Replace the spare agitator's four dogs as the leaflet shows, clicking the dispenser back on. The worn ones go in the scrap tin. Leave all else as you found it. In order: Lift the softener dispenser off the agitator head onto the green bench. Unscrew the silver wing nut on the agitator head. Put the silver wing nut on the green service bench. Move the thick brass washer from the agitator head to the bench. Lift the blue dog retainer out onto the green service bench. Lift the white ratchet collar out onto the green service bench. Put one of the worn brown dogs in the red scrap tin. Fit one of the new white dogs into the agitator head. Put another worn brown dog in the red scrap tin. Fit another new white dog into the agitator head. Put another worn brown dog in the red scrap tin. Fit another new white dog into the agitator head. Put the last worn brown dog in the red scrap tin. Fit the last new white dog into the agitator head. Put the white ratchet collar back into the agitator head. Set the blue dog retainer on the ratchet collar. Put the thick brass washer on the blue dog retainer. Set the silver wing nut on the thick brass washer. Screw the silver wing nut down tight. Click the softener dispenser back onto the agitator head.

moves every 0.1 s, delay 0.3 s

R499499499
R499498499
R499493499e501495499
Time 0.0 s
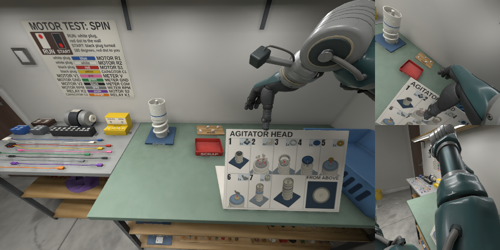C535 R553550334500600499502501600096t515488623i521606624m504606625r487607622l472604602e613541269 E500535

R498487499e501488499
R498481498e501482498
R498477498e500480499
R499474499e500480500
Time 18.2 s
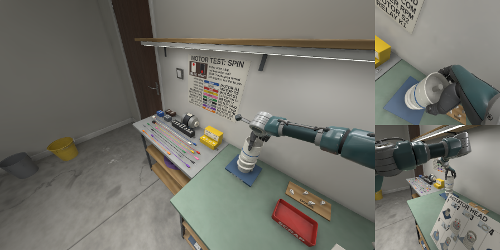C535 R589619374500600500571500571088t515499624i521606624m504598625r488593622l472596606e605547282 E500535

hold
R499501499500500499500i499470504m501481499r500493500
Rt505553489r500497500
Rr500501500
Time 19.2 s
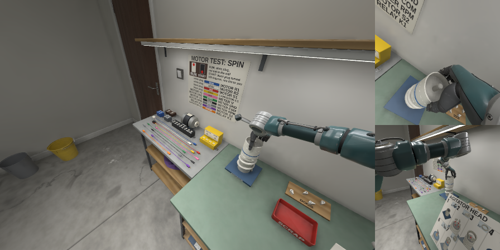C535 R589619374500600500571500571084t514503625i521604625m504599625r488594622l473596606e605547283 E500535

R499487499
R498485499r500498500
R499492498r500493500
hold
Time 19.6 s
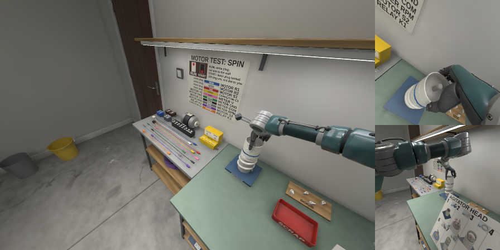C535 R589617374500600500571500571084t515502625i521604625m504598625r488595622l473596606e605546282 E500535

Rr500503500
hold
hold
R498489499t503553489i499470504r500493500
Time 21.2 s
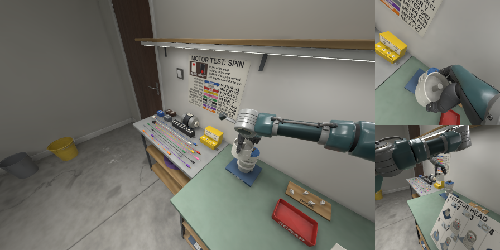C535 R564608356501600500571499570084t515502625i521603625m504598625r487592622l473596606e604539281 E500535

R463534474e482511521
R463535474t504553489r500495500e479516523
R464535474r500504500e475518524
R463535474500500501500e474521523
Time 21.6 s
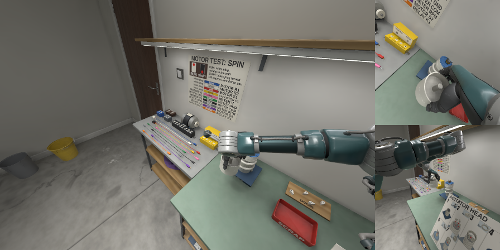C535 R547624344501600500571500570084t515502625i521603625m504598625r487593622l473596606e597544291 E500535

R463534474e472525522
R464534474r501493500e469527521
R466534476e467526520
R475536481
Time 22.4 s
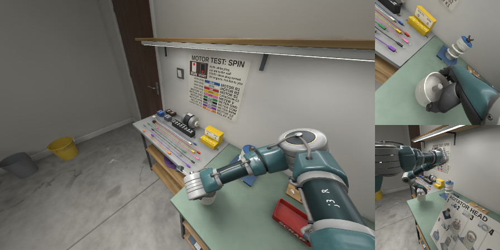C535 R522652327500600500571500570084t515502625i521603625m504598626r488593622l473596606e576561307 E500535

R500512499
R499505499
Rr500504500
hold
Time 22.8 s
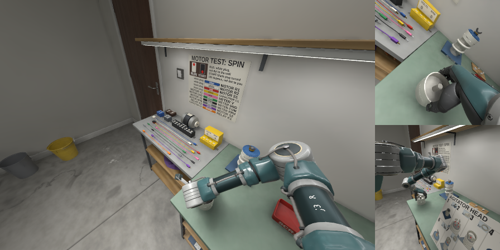C535 R521662326500600500571500570084t515502625i521603625m504598625r487593622l473596606e574573307 E500535

hold
R499500499t502528499i499486503m501490500r500499500
R499499498t500499500i500499500m500499500r500497500
Ri500501500m500501500r500498500l500501500
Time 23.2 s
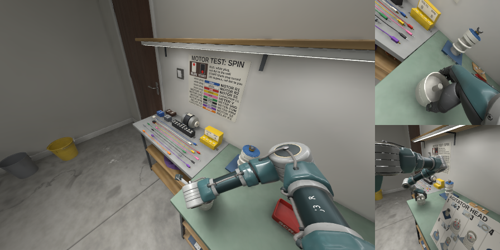C535 R521662326500600500571500570084t515502625i521603625m504598625r487596622l473596606e574573307 E500535

Rt500499500i500501500m500501500r500501500l500502499
R499499499t500500501i500501499m500502500r500503500l500503499
Rt500499501i500501500m500503500r500504500l500504498
Rt500492499m500505500r500509500l499507496
Rt501492498i500501500r500509500
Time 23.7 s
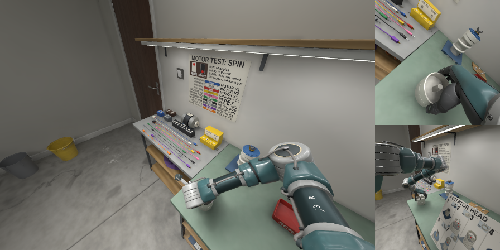C535 R521662326500600500571500570090t515498625i521607624m504600625r487595622l473596606e574573307 E500535

Rt501493498
Ri500499500l500501500
R500498499t500499500i500499500l501499501
R500491499t500501500l500499501
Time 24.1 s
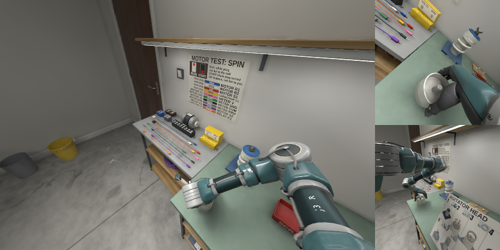C535 R521662326500600500571500570096t515490624i521606624m504604625r487605622l472603603e574573307 E500535

R499482499l501500500
R499475499l500501500
R499473499e505482500
R499476500
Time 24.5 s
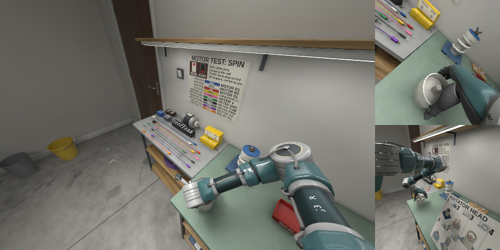C535 R521660326500600500571500570096t515488623i521605624m504605625r487606622l472603603e575571307 E500535

R499482499
R499490499
hold
hold
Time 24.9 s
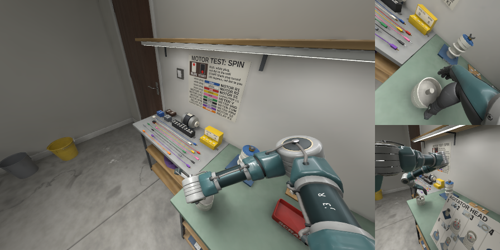C535 R521650326500600500571500570096t515489623i521605624m504605625r487606622l473602603e577566306 E500535

hold
hold
Ri498500500m500485500r500493501l499500500
Ri496500500m501456486r500462495l501481506
Rt500499500i495500500m502443462r501441474l505450497
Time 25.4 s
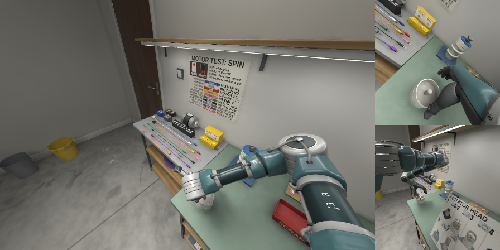C535 R521649326500600500571500570096t515489623i521605624m504605625r487606622l473602603e577565306 E500535

Ri496500500m502459454r503446450l507439470
Rm501482468r500472451l504459450
Rr500493473l501488462
Rm501498493r501500493l500501483
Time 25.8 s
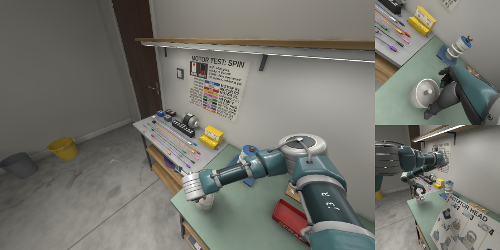C535 R521649326500600500571500570073t515488623i516606624m505547591r489547597l478551602e577565306 E500535

Rr501500498l501500497
R504497502t500505501i500495501r501500496l501500496
R513491508t500511502i500489502m500500499
R523484516t500511501i500489501
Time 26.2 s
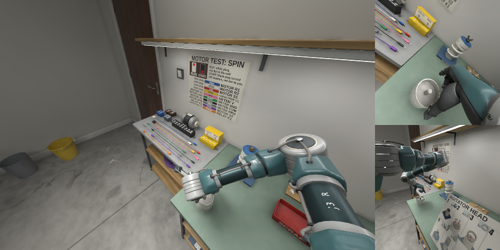C535 R521649326500600500571500570072t515488623i515606624m506543577r490540570l478539563e577565306 E500535

R532479521t500511499e530480484
R537476525t500504500i500495500e531476480
R539474526t500504500i500496499
R538474526t500505501i500496501
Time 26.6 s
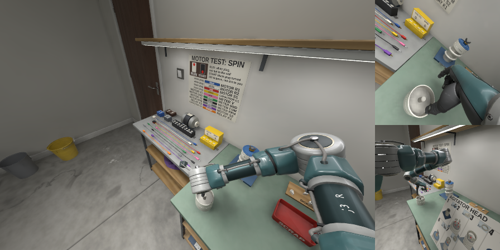C535 R528644331500600500571500570055t515498625i515594625m506543575r490540566l479539560e582562304 E500535

R538474526t500515500i500488501m500500498r500501498l500500498
R539474526t500501499i500500499m500501500r500501500l500501500
R539474525t500505500i500493499m500500499l500500499e519487479
R538474525t498493499i499506498m500500501l500500501
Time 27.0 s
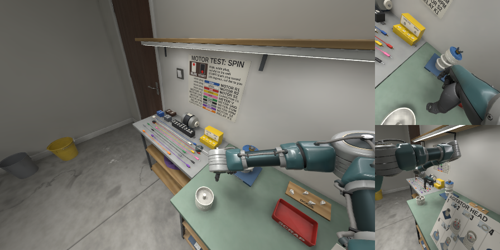C535 R544634342500600500571501570047t515505625i515589626m506543574r490540566l479539560e595553295 E500535

R538474526t499495499
R539475526i500505499
R539477526
R539482526e505497493
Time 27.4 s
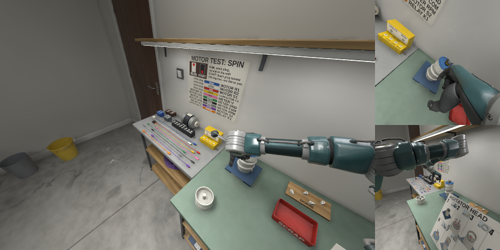C535 R560624353499600499571501570042t514508624i515586625m506543574r490541566l479539559e603548286 E500535

R539487526t501500500e502498497
R533496522e501501499
R521507513
R509510505
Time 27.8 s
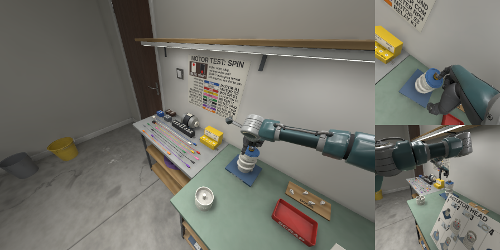C535 R577615364499600500571501571047t514504623i515589624m506543574r490541566l479539559e607547280 E500535

R501506501
hold
hold
hold
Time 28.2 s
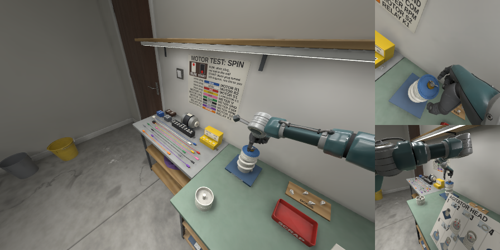C535 R585618370499600500571501571047t515504623i515589624m506543574r490541566l479539559e607548280 E500535

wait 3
R495501492500500499500
R490502486
R487504483
R487505484
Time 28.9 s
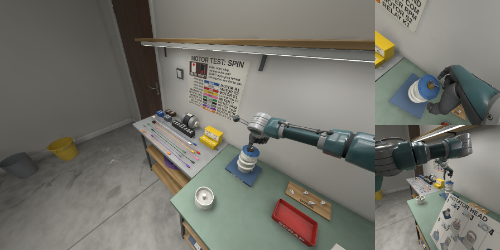C535 R585618370499600500571500570047t515504623i515589624m506543574r490541566l479539559e607548280 E500535

R491509489
R495512494
R498513498
R499512499
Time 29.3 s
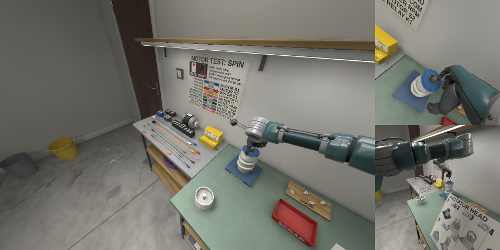C535 R581620364500600500571500570047t515504623i515589624m506543574r490541566l479539559e608549279 E500535

R503507498e500501500
R505502496
R507498497
R508499499
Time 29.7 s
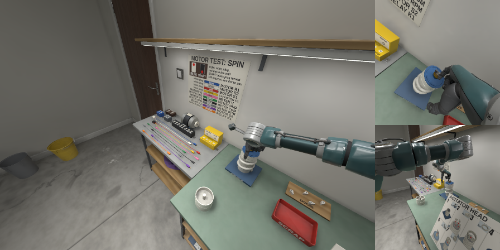C535 R580625363500600500571500570047t515504623i515589624m506543574r490541566l479539559e608551279 E500535

R508499502
R507499504
R507499507i499503500
R506499509
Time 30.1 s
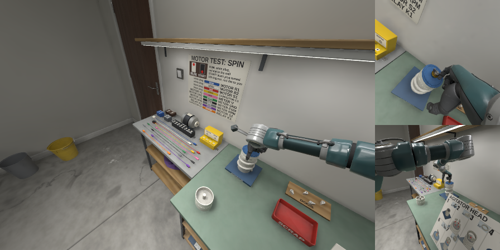C535 R583625362500600500571500570047t515504623i515589624m506543574r490541566l479539559e609550278 E500535

R503500511i499506500
R499500512i499507500
R495500511i500508500
R490499510
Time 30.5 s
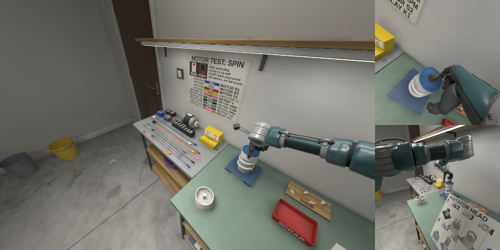C535 R586625365500600500571500571045t515504623i515585624m506543574r490541566l479539559e609550279 E500535

R487498506i501504499
R486498502i502502500
R486498498i502499500e495498506
R487499494e497496503
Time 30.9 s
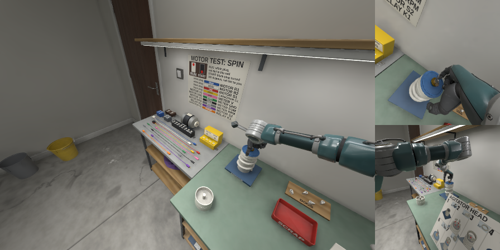C535 R585625370500600500571500570048t516504623i514591624m506543574r490541566l479539559e606551282 E500535

R488499491i502495500
R490499488i502493501
R495499486i501492501
R499499486t499500500i500491501
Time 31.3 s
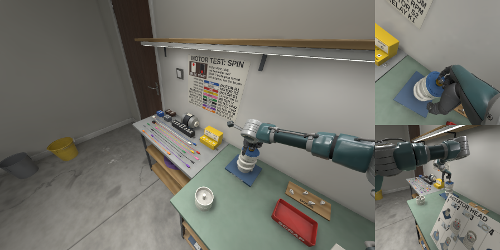C535 R580625370500600500571500570050t515505623i514596623m506543574r490541566l479539559e604550284 E500535

R504499487i499492500
R508500489i499493500
R511500492
R512500495
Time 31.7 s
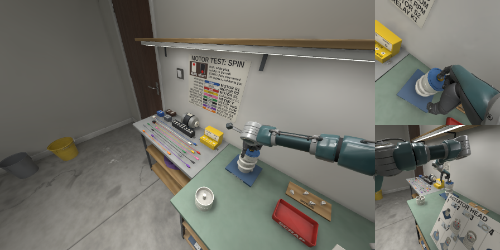C535 R578625365500600500571500571048t515505623i516591624m506543574r490541566l479539559e606550282 E500535

R512499499i498501500
R511499503t501499500i498503500
R509499507i498505500
R506499510i498506500
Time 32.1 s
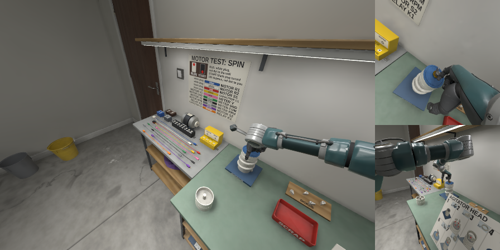C535 R583625362500600500571500571044t514505623i516584624m506543574r490541566l479539559e609550278 E500535

R502499511i499507500
R498500512i499507500
R494500511i500507499
R490499510i501506499
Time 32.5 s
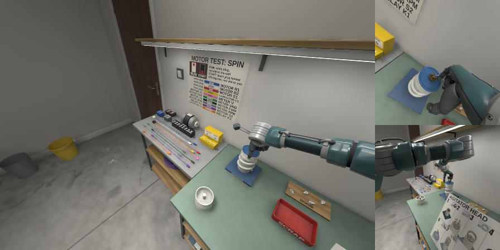C535 R586625366500600500571500571045t515504623i514585624m506543574r490541566l479539559e608551279 E500535

R487498506e493497508
R486498502i502502500e493496508
R486498498
R486498495i503497501
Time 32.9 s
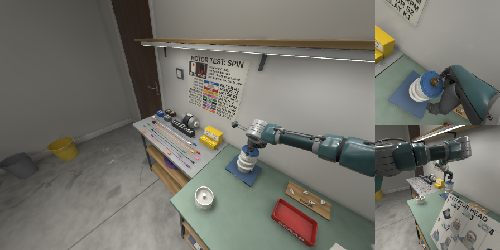C535 R585625370500600500571500570048t515504623i513591624m506543574r490541566l479539559e606551282 E500535

R488498491i503495501
R490499488i502494501
R494499486i501492501
R498499486t499500500i500491501
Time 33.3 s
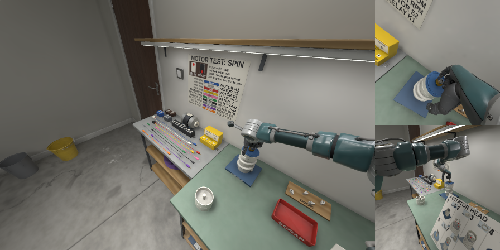C535 R580625370500600500571500570051t515504623i514596623m506543574r490541566l479539559e604550284 E500535

R503499486i500491500
R507500488i499493500
R510500491i498495500
R512500495
